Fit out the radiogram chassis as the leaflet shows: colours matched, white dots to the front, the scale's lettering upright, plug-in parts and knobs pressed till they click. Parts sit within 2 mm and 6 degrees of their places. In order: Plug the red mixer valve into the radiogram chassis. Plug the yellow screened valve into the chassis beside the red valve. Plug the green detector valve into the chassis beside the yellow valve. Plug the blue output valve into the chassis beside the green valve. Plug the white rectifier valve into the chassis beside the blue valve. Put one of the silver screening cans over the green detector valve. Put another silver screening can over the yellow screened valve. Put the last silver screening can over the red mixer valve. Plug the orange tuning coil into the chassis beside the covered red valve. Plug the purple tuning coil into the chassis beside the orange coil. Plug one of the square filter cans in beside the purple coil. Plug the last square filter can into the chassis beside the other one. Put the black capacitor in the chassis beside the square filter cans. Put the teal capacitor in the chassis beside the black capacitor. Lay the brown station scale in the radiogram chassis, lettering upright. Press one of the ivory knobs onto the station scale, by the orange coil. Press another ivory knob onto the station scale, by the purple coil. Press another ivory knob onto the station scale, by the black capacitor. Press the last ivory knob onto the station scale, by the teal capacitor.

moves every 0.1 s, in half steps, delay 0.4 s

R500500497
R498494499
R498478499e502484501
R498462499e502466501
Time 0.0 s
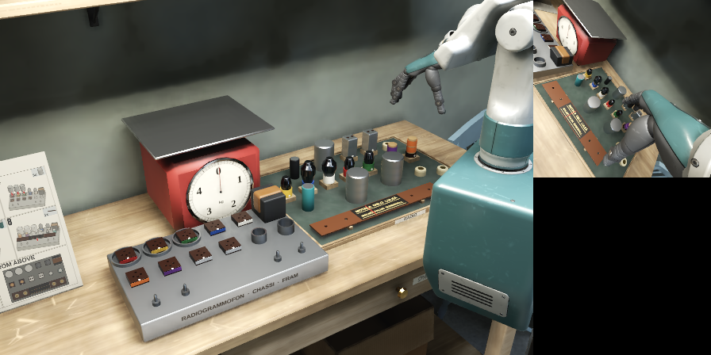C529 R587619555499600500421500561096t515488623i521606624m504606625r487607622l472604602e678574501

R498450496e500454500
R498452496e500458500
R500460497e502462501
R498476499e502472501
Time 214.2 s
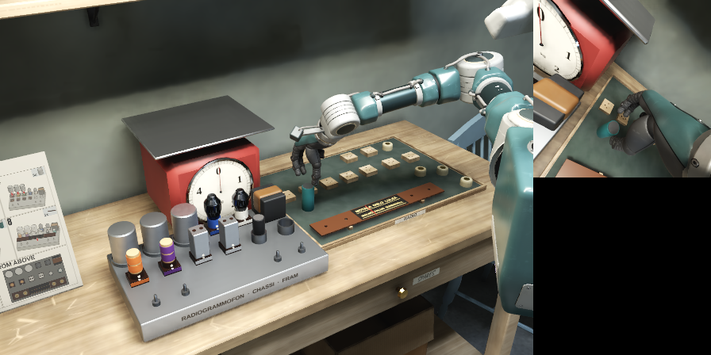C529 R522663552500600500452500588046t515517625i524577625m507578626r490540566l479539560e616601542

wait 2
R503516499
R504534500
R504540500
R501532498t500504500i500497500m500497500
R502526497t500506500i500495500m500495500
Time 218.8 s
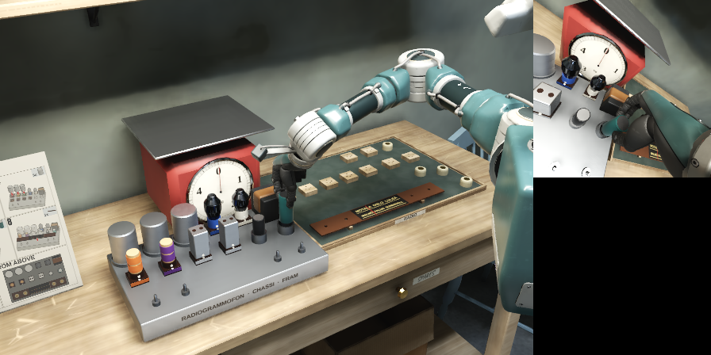C529 R508657514500600500468500595025t515526624i524567625m506566625r490543556l478542551e583597538

R502506497
hold
hold
R502504497
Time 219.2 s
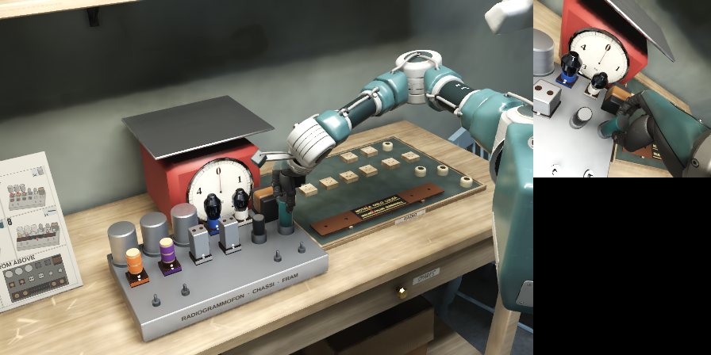C529 R507660514500600500469500595025t515526624i524567625m506566625r490543556l478542551e582598538

R502512497
R501516498
R501512498t500508498i500496499m500496498
R502506497t500503500i500499500m500499500
R502502497t500499500i500501500m500501500
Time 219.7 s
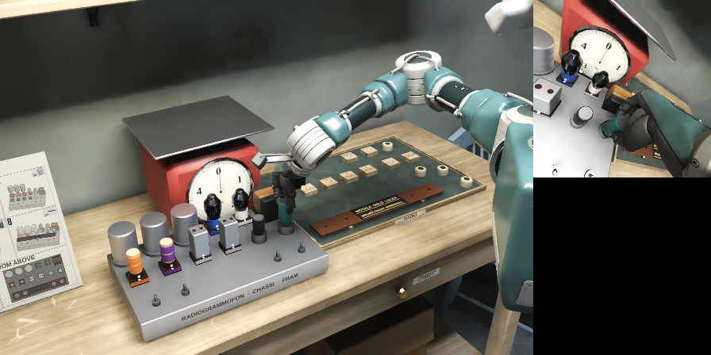C529 R507661514500600500469500595025t515526624i524567625m506566625r490543556l478542551e582599538

Rt500499500i500502500m500502500
Rt500498500i500502500m500502500
Rt500498500i500502500m500503500
Rt500495500i500505500m500506500r500499501l500499501
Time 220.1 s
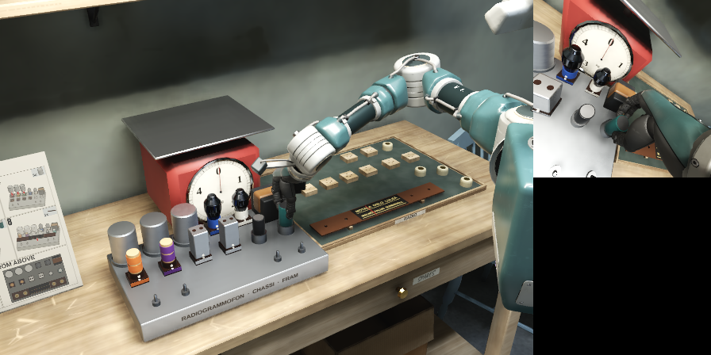C529 R507664514500600500469500595026t515526624i524567625m506567625r490543556l478542551e581600538

Rt500494500i500506500m500507500r500499502
Rr500498506l501498505
Rr500499504l501499504
Rr500499507
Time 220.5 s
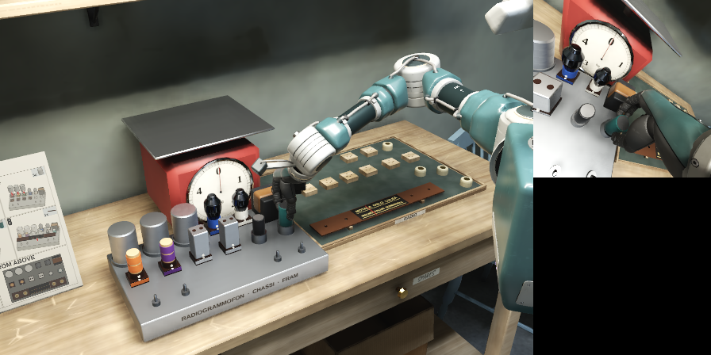C529 R507664514500600500469500595031t515524625i524569625m506569625r490543556l478542551e581600538

Rl501499503
R502494497t500498500i500502500m500502500r500499504
R510474499500498500500t500493500i500508500m500507500r500500502l501499502
R521456503t500489500i500512500m500511500l500500502
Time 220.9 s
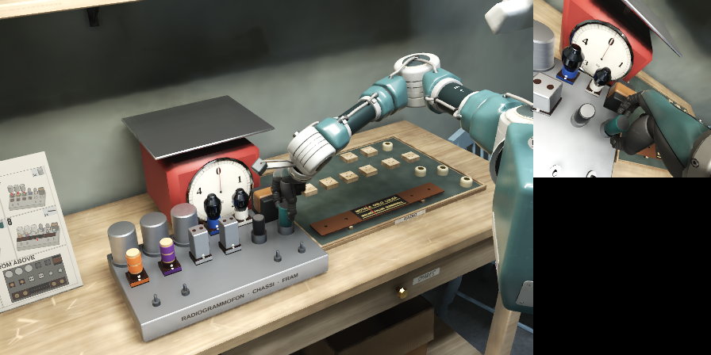C529 R508664514500600500469500595043t515518624i524575625m506576625r490541561l478540555e581600538

R552470515500496500500
R581498525500494500500i500505500
R598516535500492500500
R599520540500492500500
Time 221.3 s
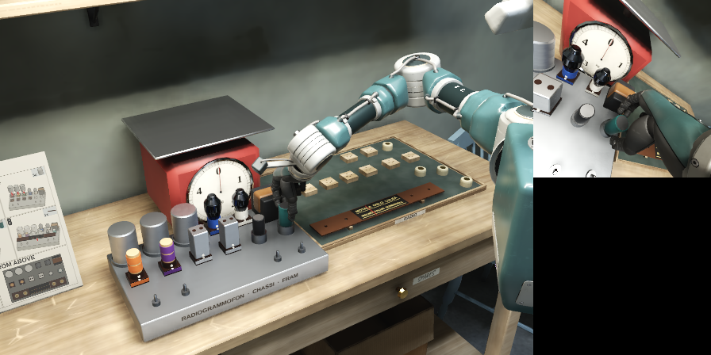C529 R508663514500600500469500595048t515516625i524578625m506578626r490540565l479539558e582599538

R596522543500492500500
R592522545500492500500
R591520547500492500500
R591518550501492498500
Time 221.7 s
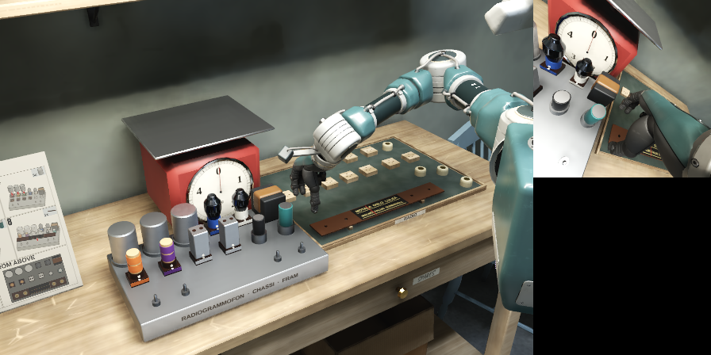C529 R522660520500600500465500594065t515507625i524587625m506587625r490540566l479539559e599599542

R590520551501492498500e634498454
R589520553500492500500e625500446
R587520554500492500500e616498441
R582520551500494500500e597492442
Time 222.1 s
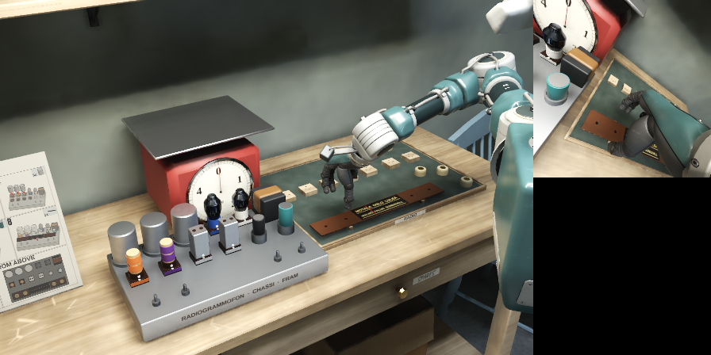C529 R541665529500600500460500591066t515507625i524587625m506587625r490540566l479539559e626600540

R561524538500494500500e567492458
R535526523e534496478
R514518508
hold
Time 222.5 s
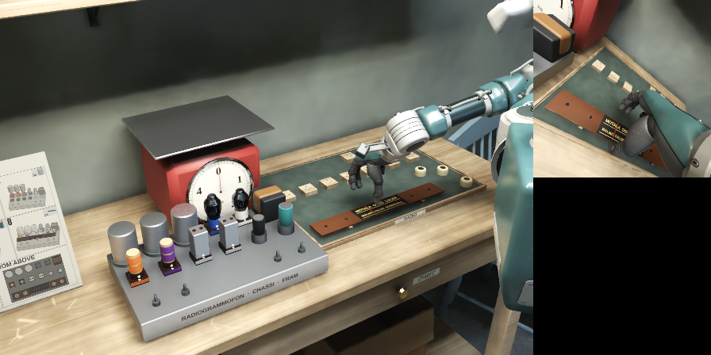C529 R559669541500600500454500589066t515507625i524587625m506587625r490540566l479539559e651600530

hold
hold
hold
R500500500
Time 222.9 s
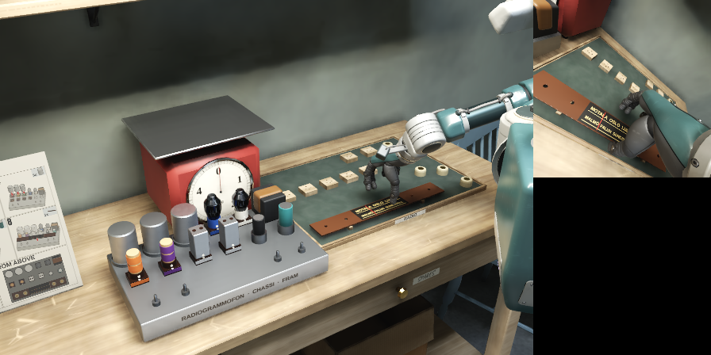C529 R568674547500600500452500588066t515507625i524587625m506587625r490540566l479539559e660599524

R497500501
hold
hold
hold
hold
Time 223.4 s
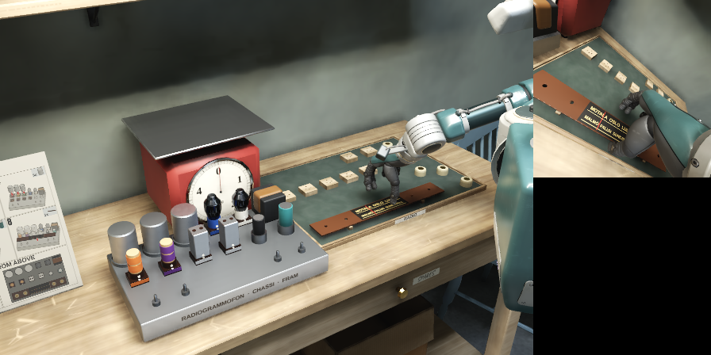C529 R568674547500600500452500588066t515507625i524587625m506587625r490540566l479539559e660599524

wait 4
R500518500
R501536503500498500500
R501542503
R500534500
R499528497
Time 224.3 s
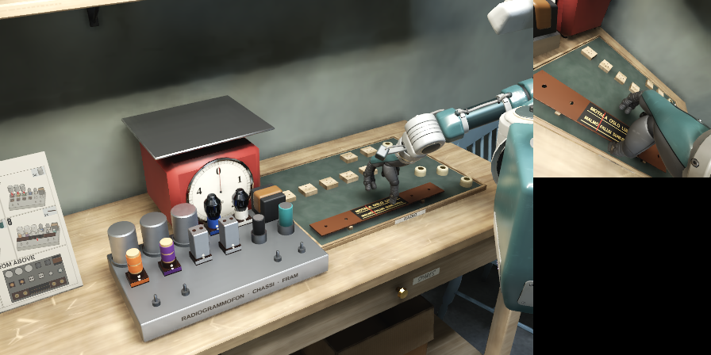C529 R568674547500600500452500588066t515507625i524587625m506587625r490540566l479539559e659599525

R500522496
R500512496
R501504498
hold
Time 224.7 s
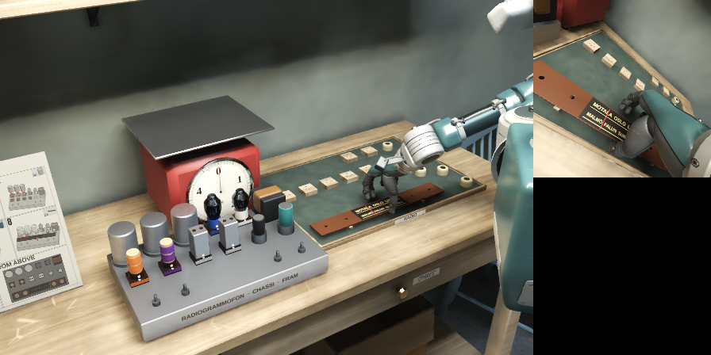C529 R568682548500600500451500587066t515507625i524587625m506587625r490540566l479539559e657599527

Rt500503500i500497500m500497500
Rt500505500i500495500m500495500
Ri500495500m500495500
Rt500504500i500495500m500495500
Rt500504500i500495500m500495500
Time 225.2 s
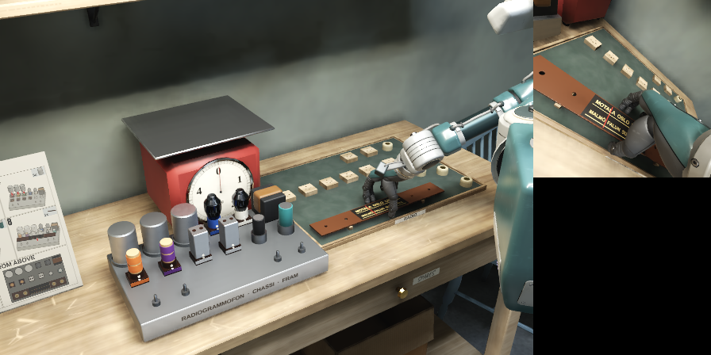C529 R568685548500600500451500587066t515507625i524587625m506587625r490540566l479539559e655599527

Rt500504500i500495500m500495500
Rt500504500i500495500m500495500
Rt500502500i500499500m500499500
Rt501506499i499499500m500498499r500500497l500501498
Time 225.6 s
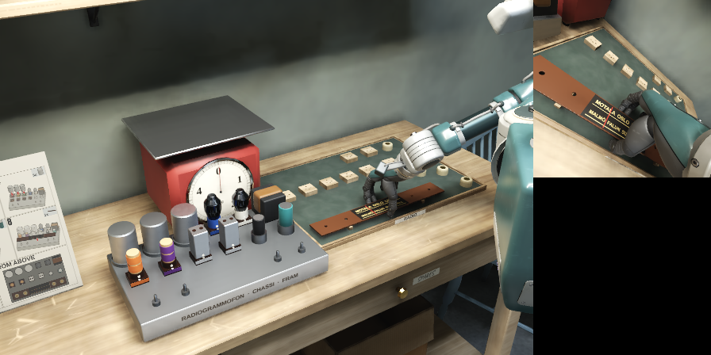C529 R568685548500600500451500587056t515511625i524582625m506582626r490540566l479539559e655599527

Rl501500497
Rt501507499i500497499m500497499r500500497l501501497
Rt500506500r500500497l501501498
Ri500496500r500500497l500501498
R499496497l500501498
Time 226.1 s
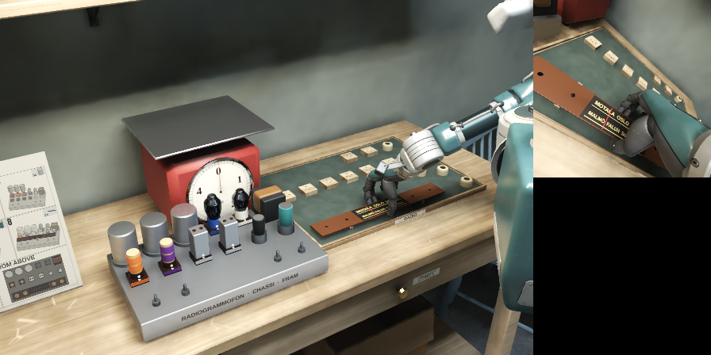C529 R568685548500600500451500587051t515512625i524579626m506579626r490540565l478539559e655599527

R499478497r500501498
R498454499
R500422500e531500479
R498402496
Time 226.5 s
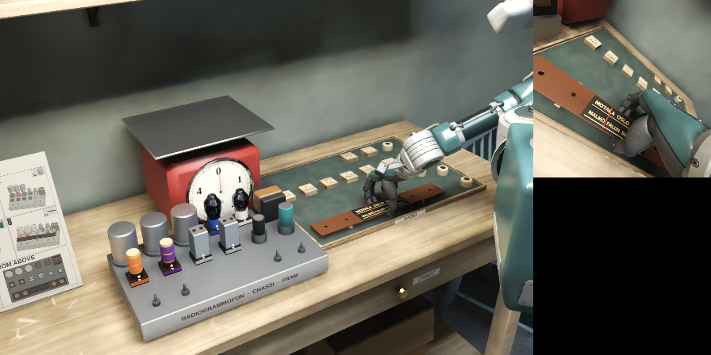C529 R568685548500600500451500587051t515513624i524579625m506579625r490540561l479540555e655599527

R488392488
R472400476
R447424459501500498500
R425452442
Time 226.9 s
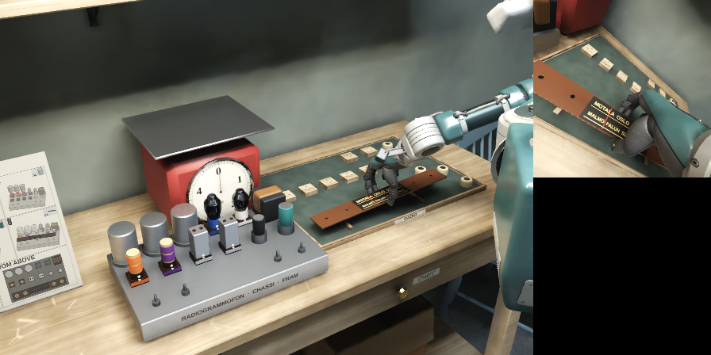C529 R568674548500600500451500587051t515513625i524579626m506579625r490541560l479541554e659599525

R414478430
R411492426
R412498425501502498500
R412498425
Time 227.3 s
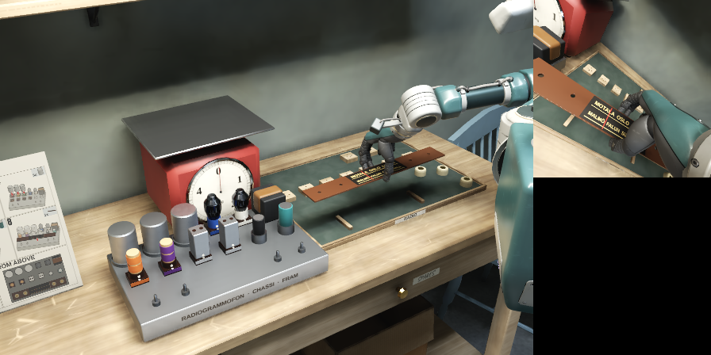C529 R561656542500600500451500587051t515513625i524579626m506579625r490541560l479541554e658598526

R412498425
R414498426e360500519
R415498424e360496505
R414498426501500498500
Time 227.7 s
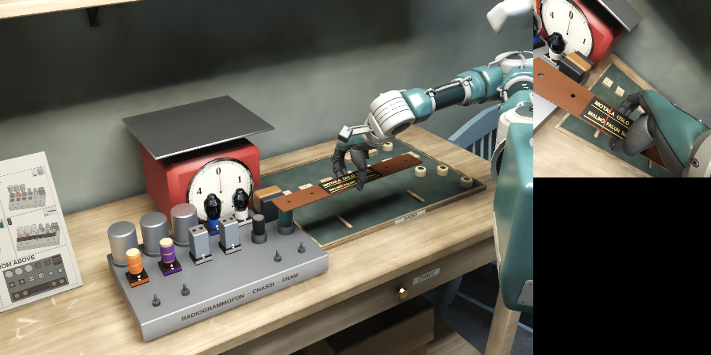C529 R543654527501600501452500588051t515513625i524579626m506579625r490541560l479541554e634599538

R414498426
R414498426
R414498426e382498465
R414498426
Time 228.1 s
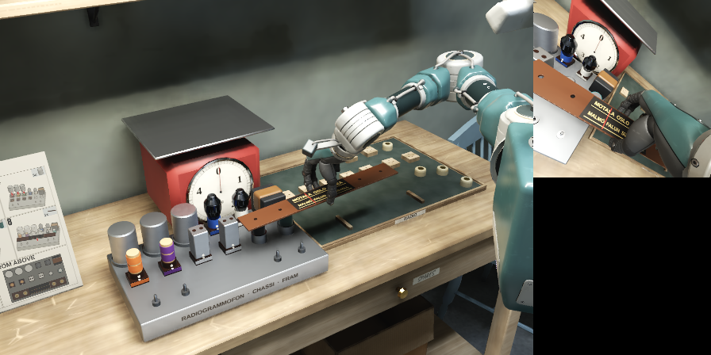C529 R525654513502600501452500588051t515513625i524579626m506579625r490541560l479541554e604599542

R414496426502500501500
R416498427
R414498426501500498500
R417502428e413498432
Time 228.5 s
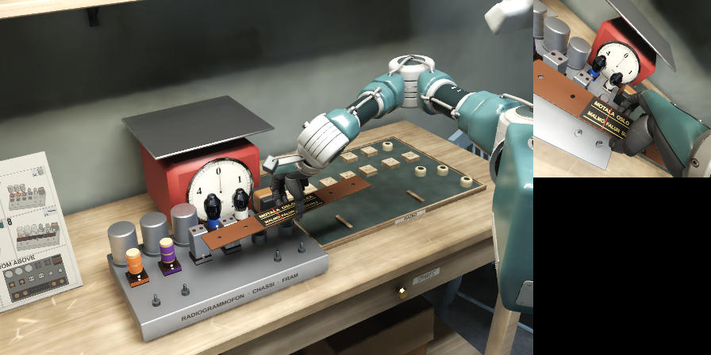C529 R507654498503600501452500588051t515513625i524579626m506579625r490541560l479541554e577600537

R427526436
R444552450
R471562471
R491554488
